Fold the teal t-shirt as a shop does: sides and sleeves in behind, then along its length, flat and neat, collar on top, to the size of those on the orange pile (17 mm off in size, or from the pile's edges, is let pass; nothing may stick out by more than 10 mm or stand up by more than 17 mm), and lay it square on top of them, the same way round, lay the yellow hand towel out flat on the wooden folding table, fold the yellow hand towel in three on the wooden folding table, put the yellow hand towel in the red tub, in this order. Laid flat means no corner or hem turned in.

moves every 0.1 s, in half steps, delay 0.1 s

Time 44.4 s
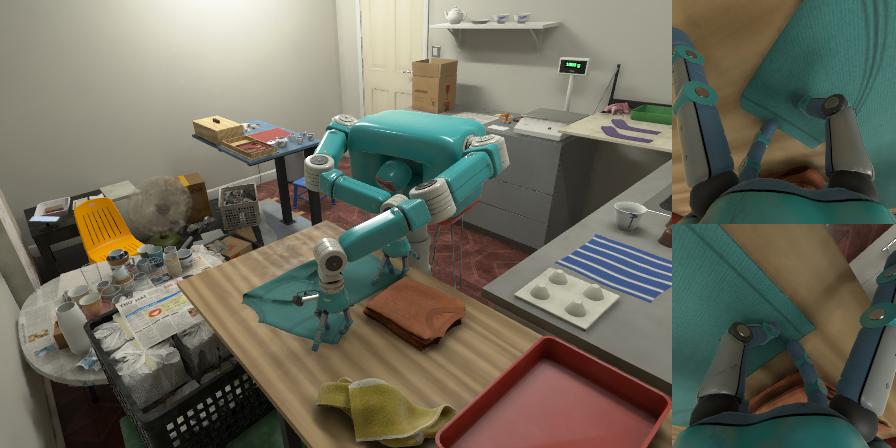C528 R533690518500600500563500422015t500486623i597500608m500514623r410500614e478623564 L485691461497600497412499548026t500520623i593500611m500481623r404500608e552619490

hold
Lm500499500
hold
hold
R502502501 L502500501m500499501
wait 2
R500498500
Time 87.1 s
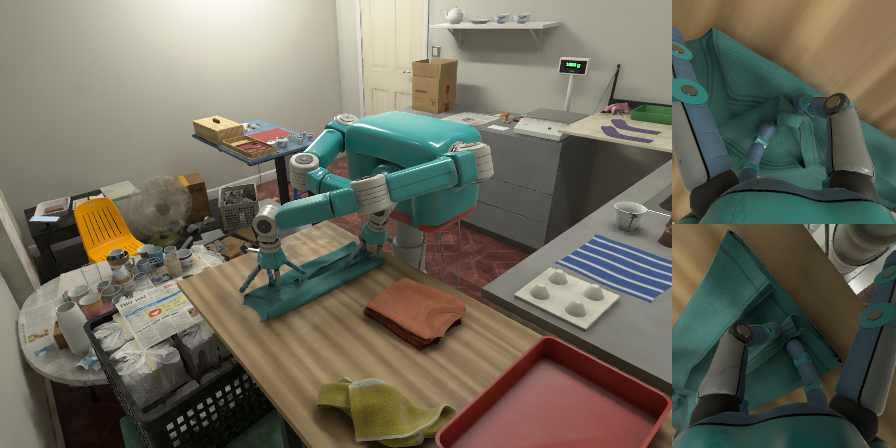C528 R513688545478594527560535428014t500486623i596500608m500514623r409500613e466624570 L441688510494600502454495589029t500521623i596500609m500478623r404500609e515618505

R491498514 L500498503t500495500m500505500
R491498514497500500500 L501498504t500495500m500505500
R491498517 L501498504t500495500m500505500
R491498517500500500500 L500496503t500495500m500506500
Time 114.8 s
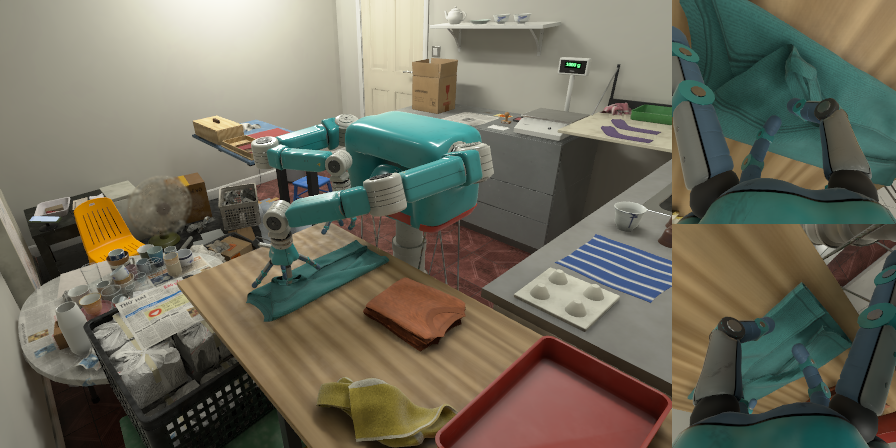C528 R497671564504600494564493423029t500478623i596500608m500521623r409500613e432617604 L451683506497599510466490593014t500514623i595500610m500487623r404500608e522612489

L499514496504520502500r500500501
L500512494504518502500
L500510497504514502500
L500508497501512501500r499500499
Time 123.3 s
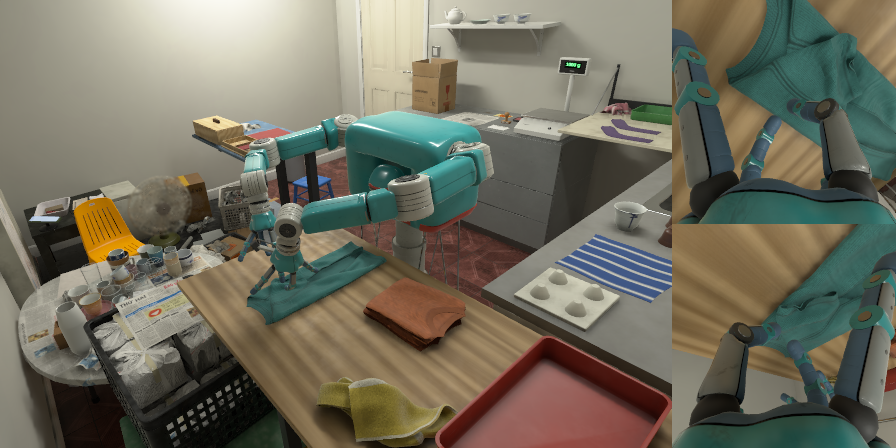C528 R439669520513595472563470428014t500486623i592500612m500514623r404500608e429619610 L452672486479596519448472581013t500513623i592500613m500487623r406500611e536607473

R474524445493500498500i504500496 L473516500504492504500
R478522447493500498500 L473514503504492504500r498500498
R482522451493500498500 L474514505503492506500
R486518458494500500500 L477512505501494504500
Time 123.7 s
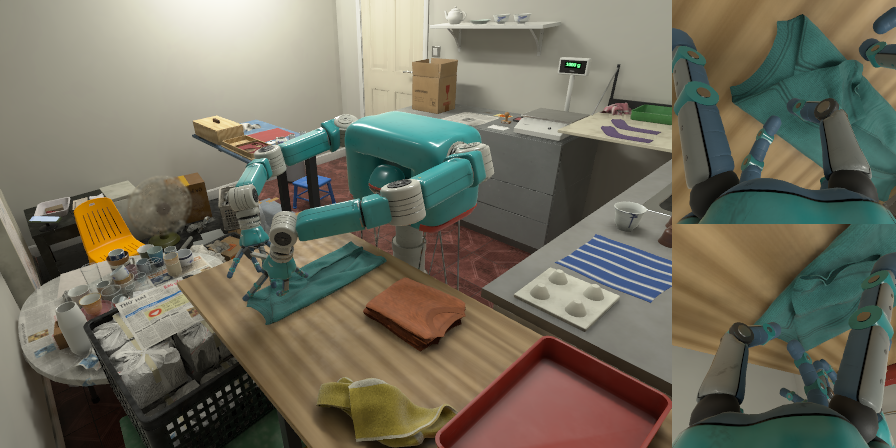C528 R433676507515593466562465430014t500486623i592500612m500514623r404500608e436624597 L445677487474594521444468576014t500513623i592500612m500486623r408500612e531613478

R489514464494500500500 L481508504503496503500r498500498
R494508479 L491504503
Lr498500498
L501496501r498500498
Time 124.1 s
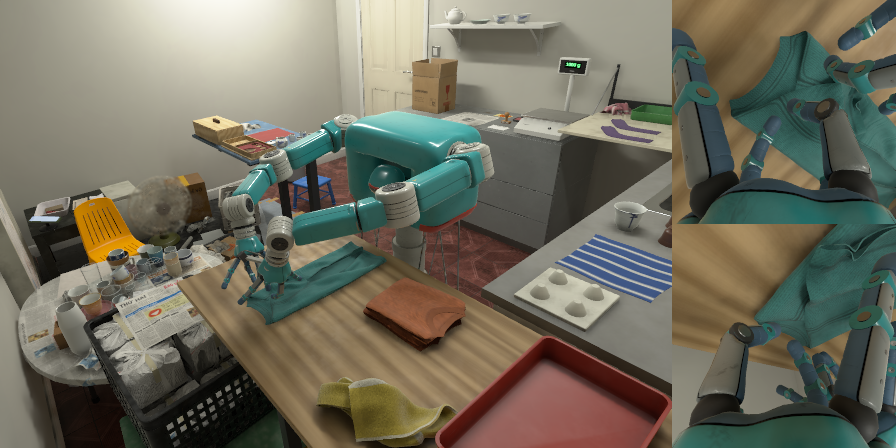C528 R431678502515592464562463431014t500487623i592500612m500514623r404500608e441625591 L443678487472594521443466575014t500513623i592500612m500486623r409500613e529615480

hold
hold
Li502500498r496500497
R501500501 L501498501
R504504502500500497500 L503504500i504500496
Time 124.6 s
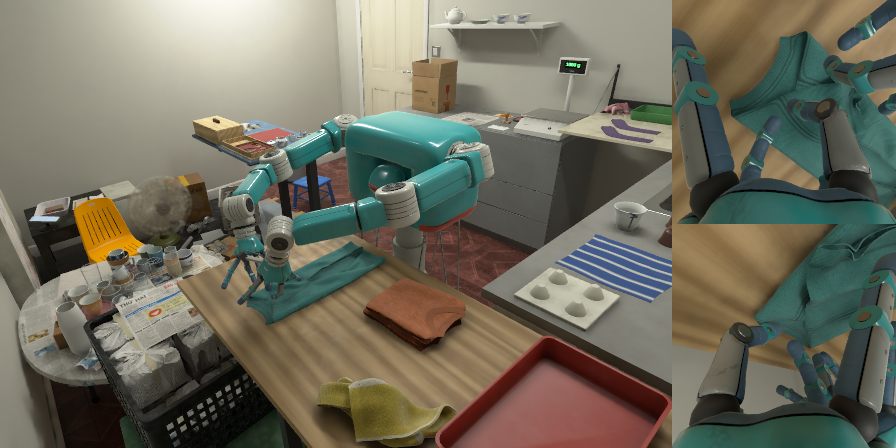C528 R431678502515592464562463431014t500486623i592500612m500514623r404500608e440625592 L443678487472594521443466575014t500513623i592500612m500486623r410500614e529615480

R507510499 L503510500501498499500r497500497
R509514497502500496500 L504516499503498497500r497500497
R509516497502498496500 L504518499503500497500r497500497
R507518499502500496500 L504518499502500496500r498500498
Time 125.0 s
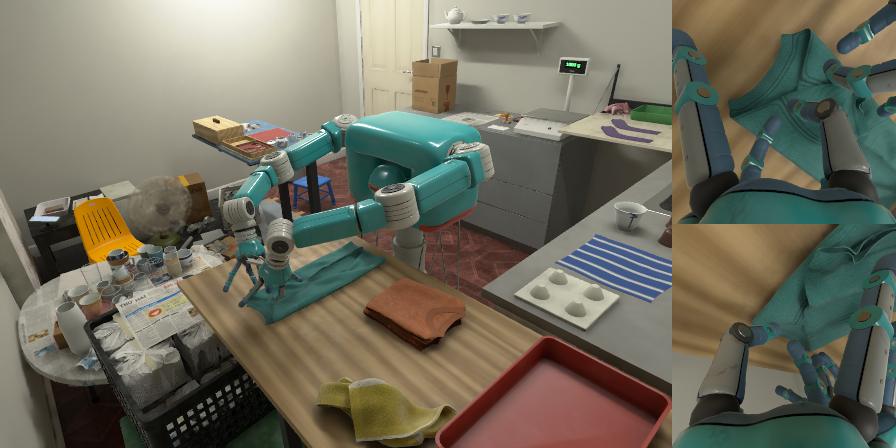C528 R432681501517592465561462431014t500487623i592500612m500514623r404500608e442627591 L443681487473594522442466574014t500513623i592500612m500486623r407500611e529616481

R509518497500500494500 L503518500502500496500
R509516497 L503518500503500497500
R509514497500500497500 L503516500503500497500r498500498
R507512499500500497500 L504512499i502500498r498500498
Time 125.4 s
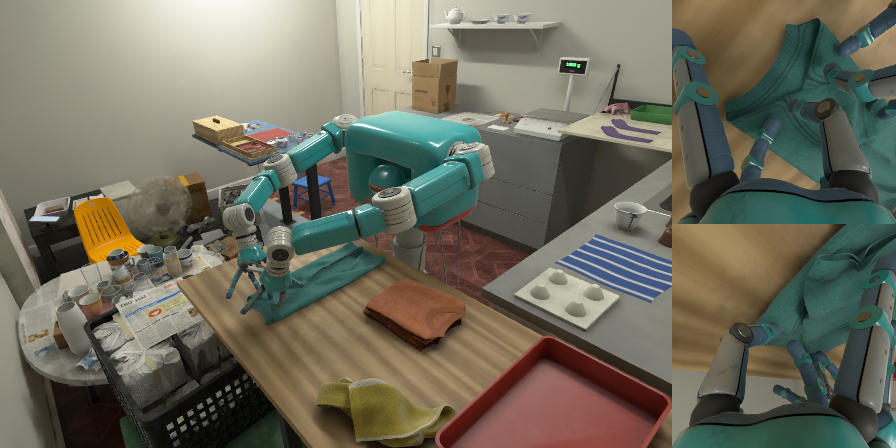C528 R433685501520591465560460431014t500487623i592500612m500514623r404500608e444629588 L443685486476594524441466573014t500513623i592500612m500486623r408500612e527620483

R504508502500500497500 L503506500501500499500r498500498
hold
R503498500 Li502500498
hold
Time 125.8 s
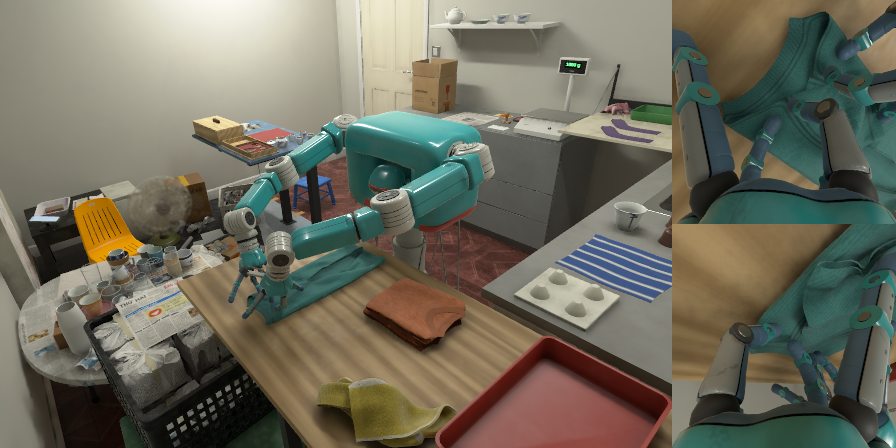C528 R434687500522591465560459431014t500487623i592500612m500514623r404500608e445631588 L444688486477594525441466573014t500513623i591500613m500486623r410500614e527622484

hold
R501500501 L501500501
R501502501 L501502501
R501504501 L503504500
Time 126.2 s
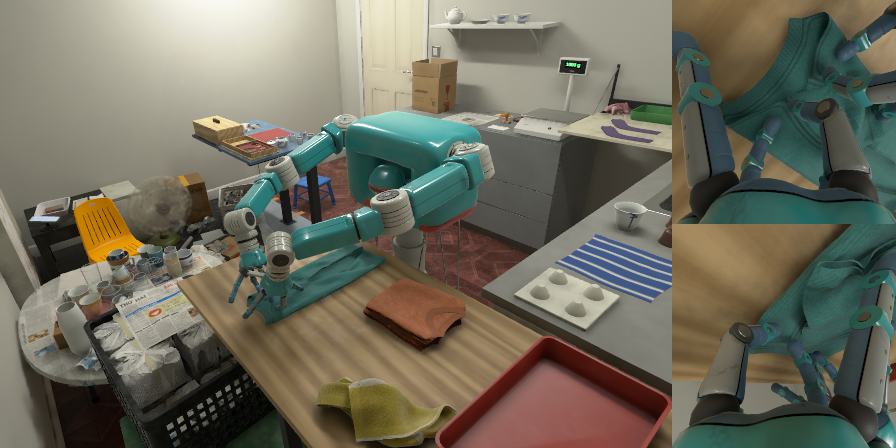C528 R434688500522591465560459431014t500487623i592500612m500514623r404500608e446631587 L444688486477594525441466573014t500513623i590500614m500486623r410500614e527622484

R501504501 L503502500
Rt500499500
Rt500498501
Rt500497501
hold
Rt500496502
R501502501 L500498500
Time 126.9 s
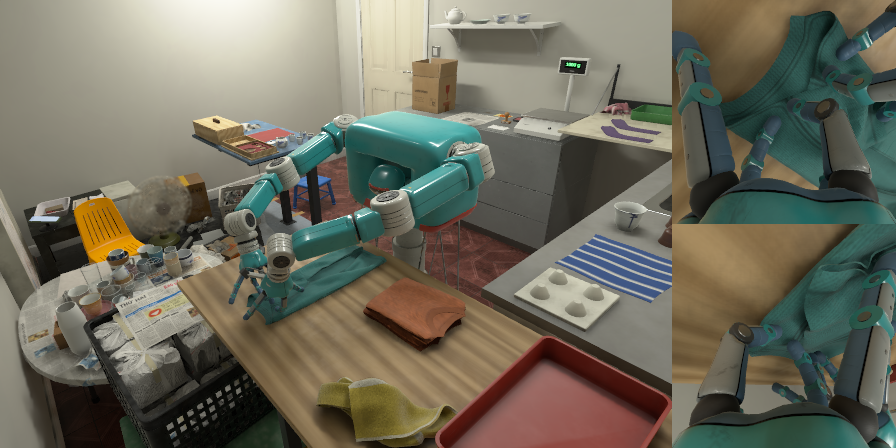C528 R434689500522591465560459431012t500488622i592500612m500514623r404500608e446631587 L444689486477594525440466573014t500513623i590500614m500486623r410500614e527622484

Rt500496502 L500500500
L504500499
R503502500t500495503 L507498496
L507498493
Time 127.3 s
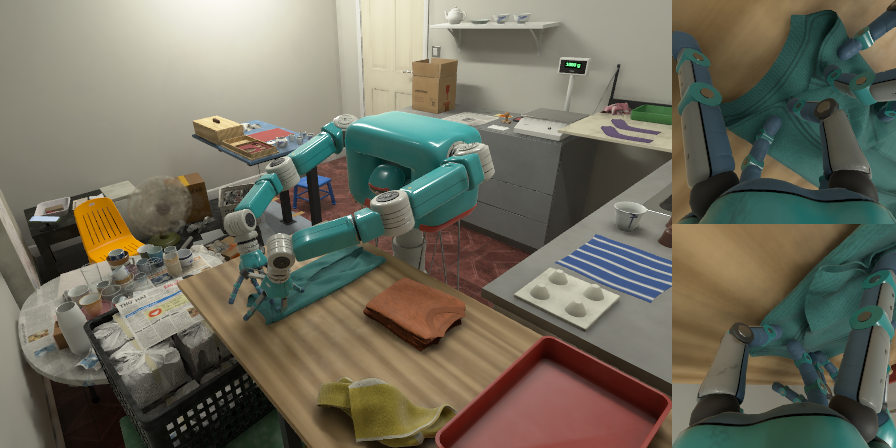C528 R434689500522591465560459431012t500488622i592500612m500514623r404500608e446631587 L444689486477594525441466573014t500513623i590500614m500487623r410500614e527622484

Rt500494503 L507498493
L507498493
Rt500494503 L507498493
Rt500493503 L507498493
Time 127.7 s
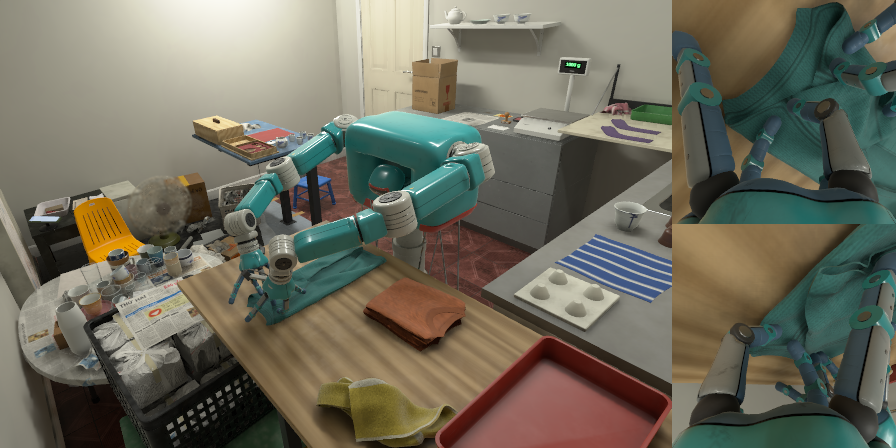C528 R434689500522591465560459431012t500488623i592500612m500514623r404500608e446631587 L446689484477594525441466573014t500513623i590500614m500487623r410500614e528622483

R501504501 L507496493
L507496493
Rt500493503 L506498495
Rt500492503 L504498493
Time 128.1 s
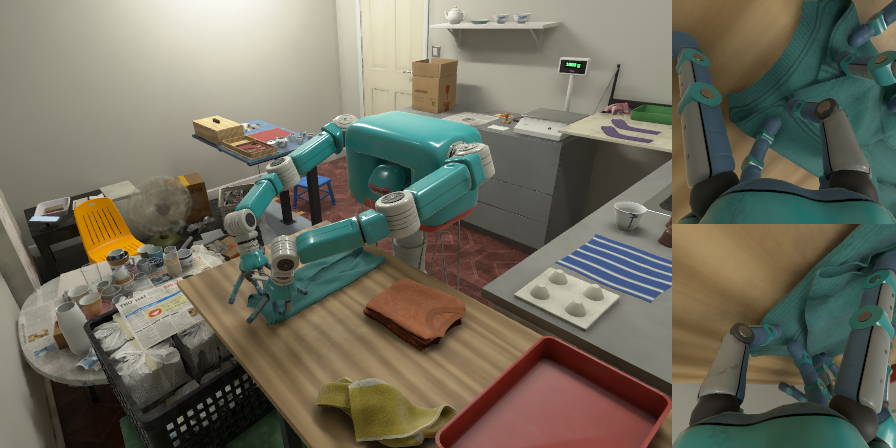C528 R434689500522591465560459431012t500488623i592500612m500514623r404500608e446631587 L447689483477594525440466573014t500513623i590500614m500487623r410500614e529622481

L506498492
L507498493
Rt500492503 L507498493
Rt500492503i502500498
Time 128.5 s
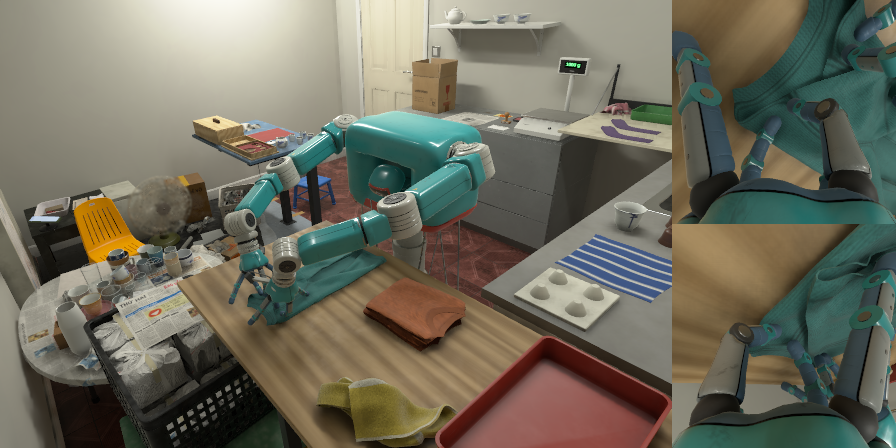C528 R434689500522591465560459431013t500487623i592500612m500514623r404500608e446631587 L448689481477594525440466573013t500513623i590500614m500487623r410500614e531622479

Rt500491503
hold
Ri502500498
L501496501
L501490501
L501484501
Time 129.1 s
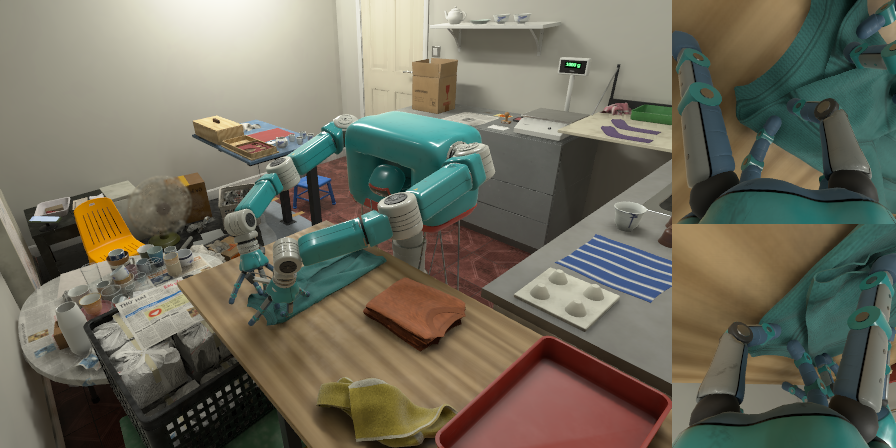C528 R434689500522591465560459431014t500487623i591500613m500514623r404500608e446631587 L448689481477594525441466573013t500513623i590500614m500487623r410500614e531622479

Rt500491504 L503480500501500499500
L504478502
L506478503501500499500
L508478503
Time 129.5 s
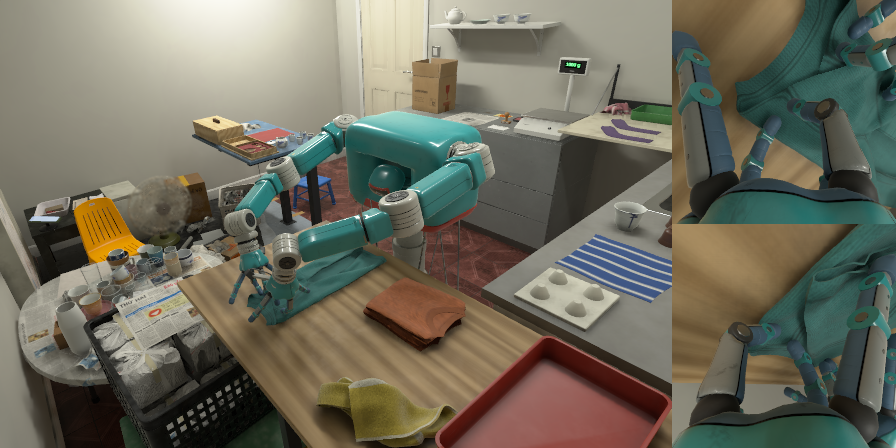C528 R434688500522591465560459431014t500486623i590500614m500514623r404500608e446631587 L449685481477594526440466573014t500513623i590500614m500487623r410500614e532619478

L514476506501500499500
L522476509
L533478515
L543478520
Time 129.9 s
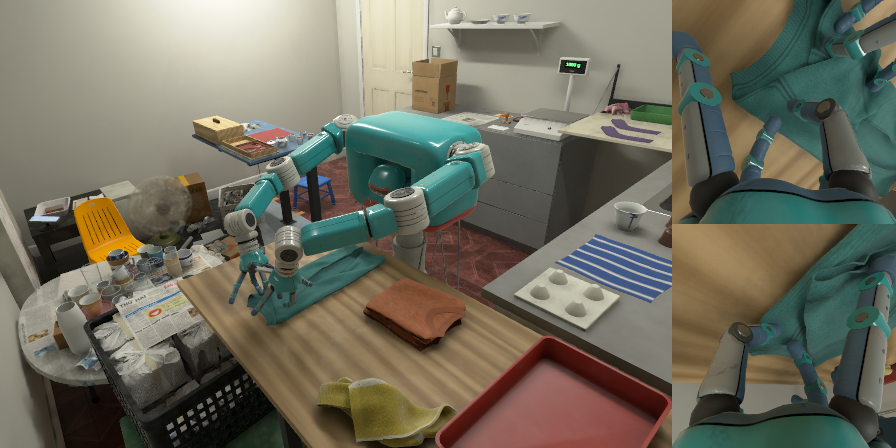C528 R434688500522591465560459431014t500486623i590500614m500514623r404500608e446631587 L452681482478594526440466572014t500513623i590500614m500487623r410500614e535616474

L556476527e548462461
L567478536
L575478542
L578480548
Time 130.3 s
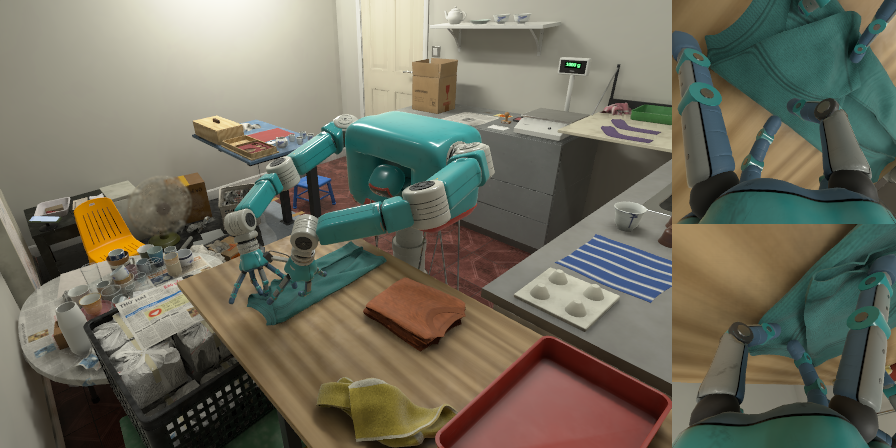C528 R434688500522591465560459431014t500486623i590500614m500514623r404500608e446631587 L463677488478594526440466572014t500513623i590500614m500487623r410500614e545609466

L576482552
L572488556
L560492559
L550494563
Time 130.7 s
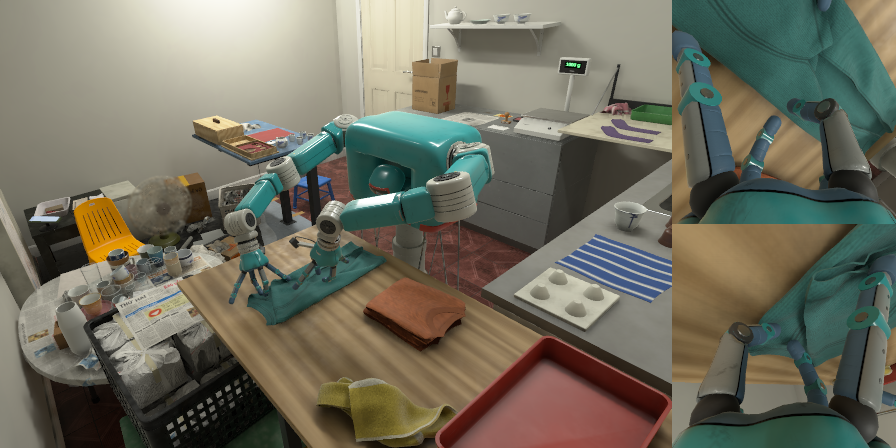C528 R434688500522591465560459431014t500486623i590500614m500514623r404500608e446631587 L479674498478594526440466572014t500513623i590500614m500487623r410500614e557602460

L546500569
L546506575
L545510581e483486511
Rt500492503 L545512584e473492515
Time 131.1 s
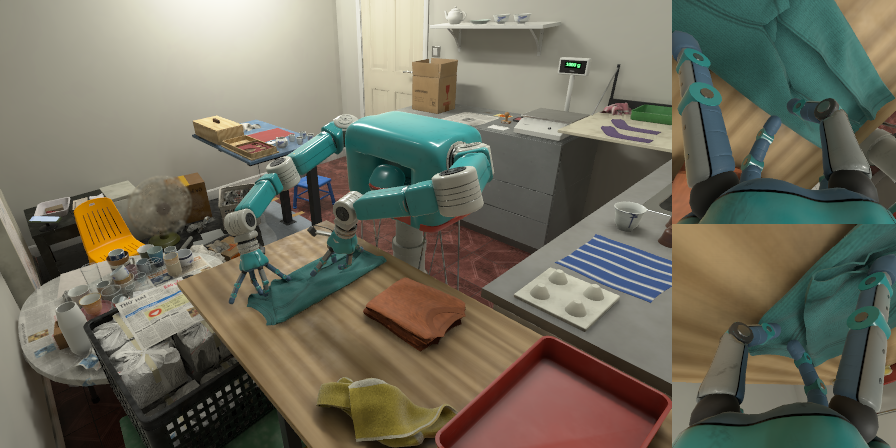C528 R434688500522591465560459431014t500486623i590500614m500514623r404500608e446631587 L491674515478594526440466572014t500513623i590500614m500487623r410500614e557598461

L544516582
L541516576
L537518569
L530518562
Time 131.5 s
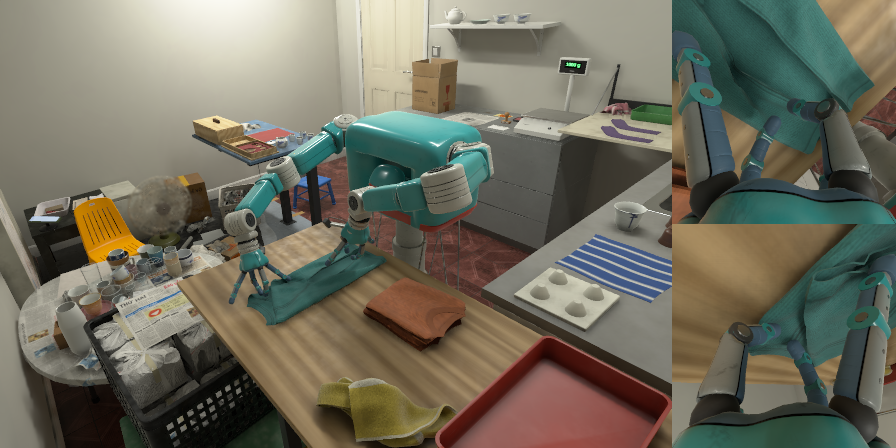C528 R434688500522591465560459431014t500486623i590500614m500514623r404500608e446631587 L499677531478594526440466573014t500513623i590500614m500487623r410500614e552599463

L525518550
L519516537
L512516524e478514515
Rt500492503 L508516514e486508508
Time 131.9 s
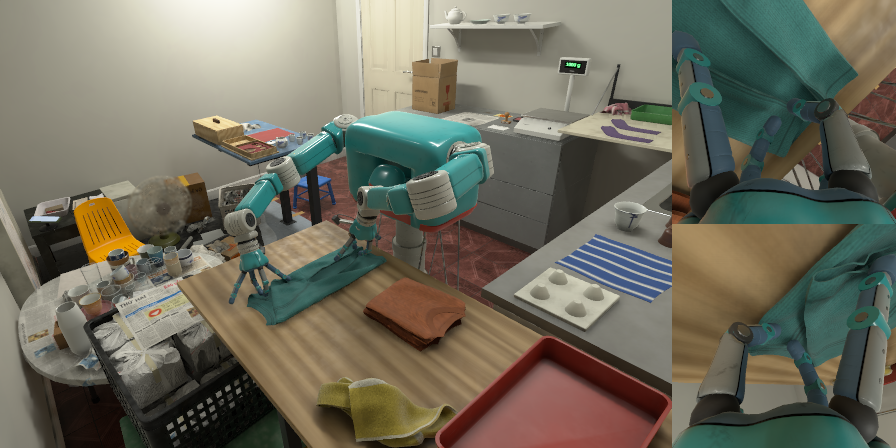C528 R434688500522591465560459431014t500487623i590500614m500514623r404500608e446631587 L505682542478594527440466572014t500513623i590500614m500487623r410500614e544605467

L504514507e493514504
Rt500492504 L503514503
L503516503
Rt500493504 L500512503
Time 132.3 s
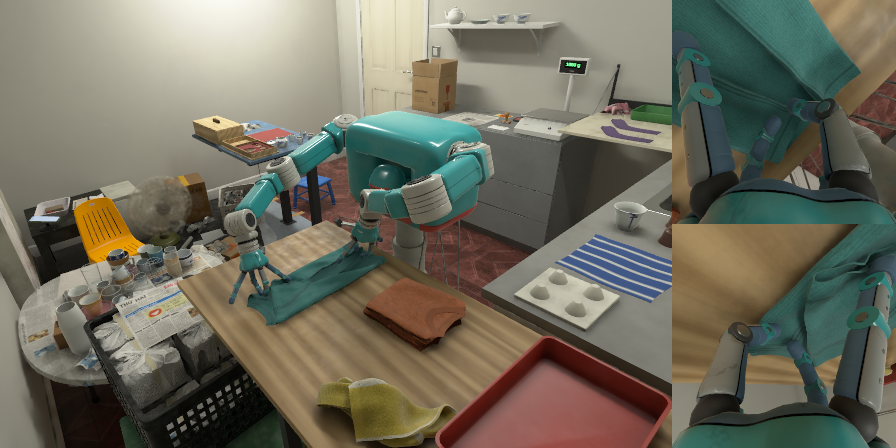C528 R434688500522591465560459431014t500487623i590500614m500514623r404500608e446631587 L506685544478594527440466572014t500513623i590500614m500487623r410500614e543607468

L500510503
L500508500
Rt500492503 L500506500
hold
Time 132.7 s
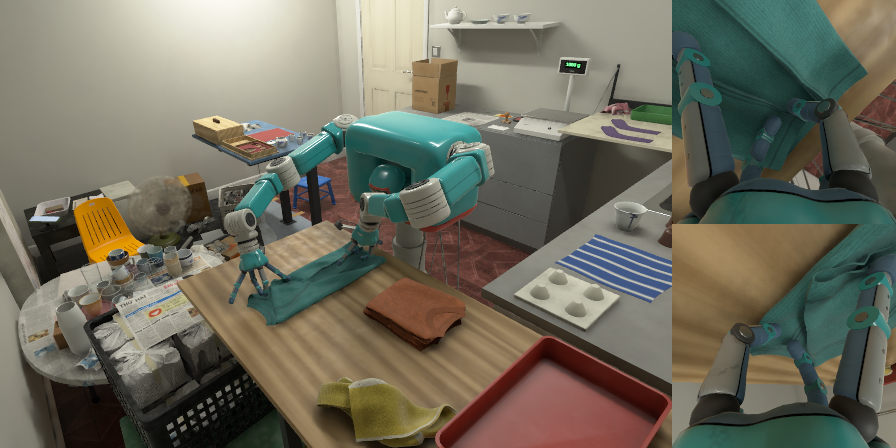C528 R434688500522591465560459431013t500487623i590500614m500514623r404500608e446631587 L506688544478594527440466572014t500513623i590500614m500487623r410500614e543609468

hold
hold
Rt500492502 L501500499
hold
L500500500
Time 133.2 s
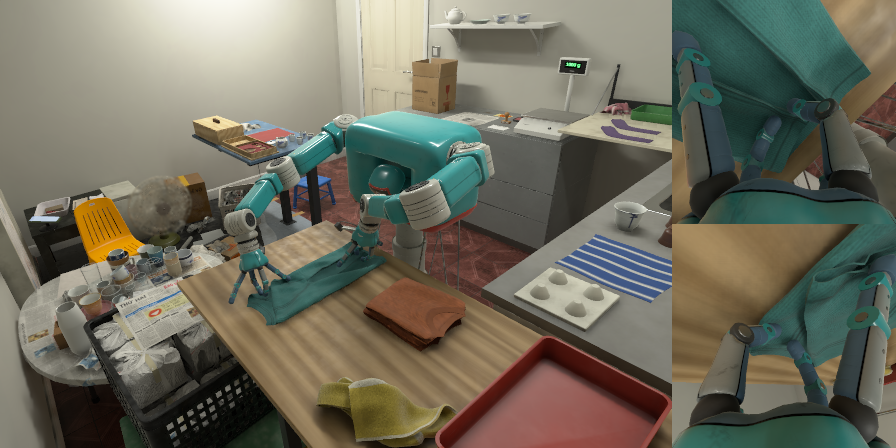C528 R434688500522591465560459431013t500487623i590500614m500514623r404500608e446631587 L506689544478594527440465572014t500513623i590500614m500487623r410500614e543610468

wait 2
L501498501
hold
L504498502
L508498503
Rt500493504 L510498505
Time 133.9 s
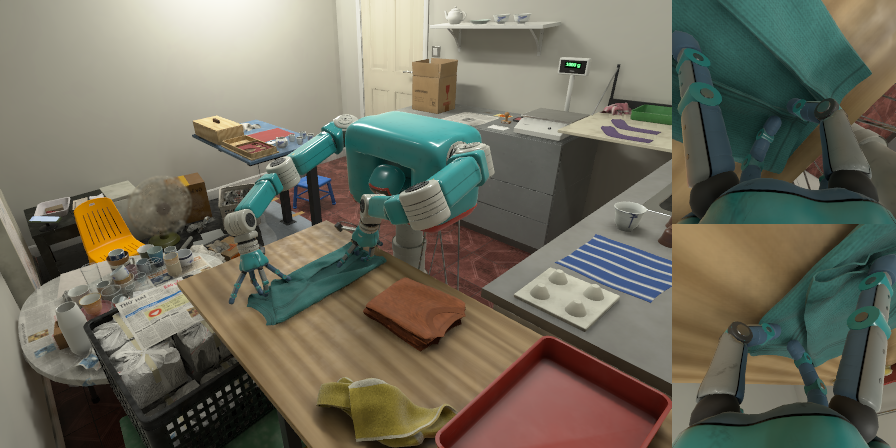C528 R434689500522591465560459431014t500487622i590500614m500514623r404500608e446631587 L506689544478594527440466572014t500513623i590500614m500487623r410500614e543610468

L510498505
L510498505
L510498505
L510498505
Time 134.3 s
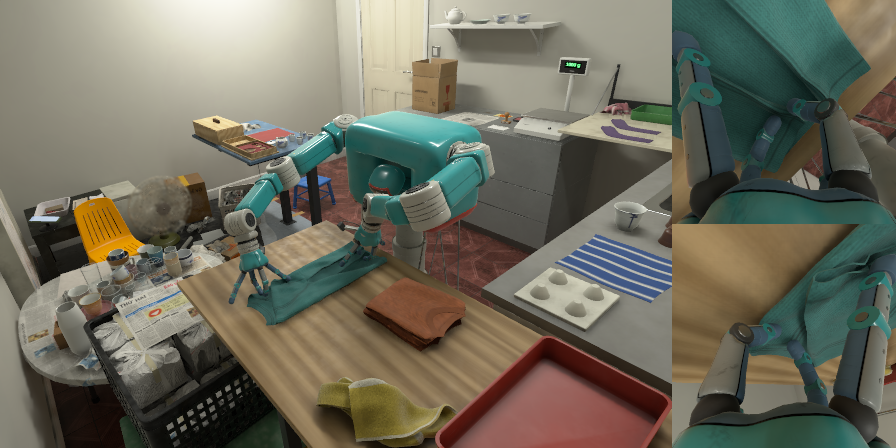C528 R434688500522591465560459431013t500487623i590500614m500514623r404500608e446631587 L508689545478594527440465572014t500513623i590500614m500487623r410500614e543611467

L510498505
L510498505
L508498503
Rt500492503 L510498505m500499500
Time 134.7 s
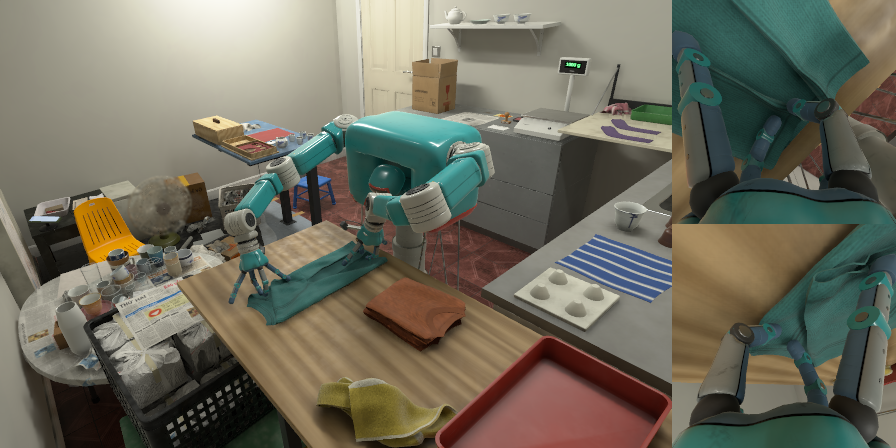C528 R434688500522591465560459431013t500487623i590500613m500514623r404500608e446631587 L510689546478594527440466572014t500513623i590500614m500487623r410500614e543612467

L510498505
hold
hold
hold
